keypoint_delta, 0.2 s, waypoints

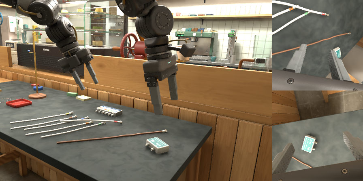R 89 162 556, 22 97 0, -49 11 -86, 100. L -167 166 773, 45 89 3, 89 -45 0, 45. Camera 352, 1 23 97, 100 -4 0

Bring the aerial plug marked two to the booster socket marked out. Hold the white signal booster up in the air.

R496522517478501519536497495 L510527511511489479524490532
